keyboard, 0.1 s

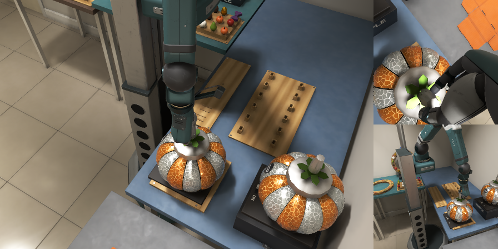R 12 729 541, 22 80 56, -29 60 -75, 15, tips 14 26 124, 16 68 125, 7 44 63. Base. Camera 978, 0 79 61, 100 0 0

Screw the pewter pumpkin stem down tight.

> a1 e12 x15
